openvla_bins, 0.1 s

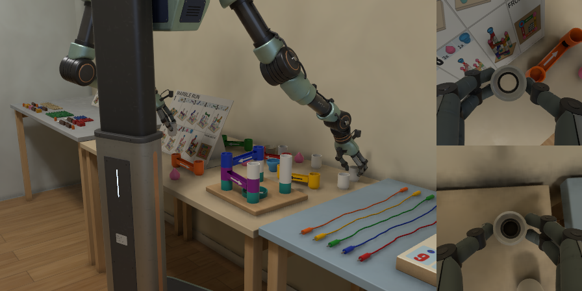R 500 87 1649, 40 75 53, 62 20 -76, 39, tips 0 -28 146, 12 28 147, -12 28 147. L -197 -80 1865, 50 84 21, -5 27 -96, 32, tips 0 25 145, 12 -25 146, -12 -24 146. Base. Camera 566, -1 -96 -26

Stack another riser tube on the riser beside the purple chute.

128 129 128 128 128 128 40 128 129 128 128 127 128 128 127 128 132 115 124 128 135 130 35 128 128 128 128 128 128 128 128 128 128 128 128
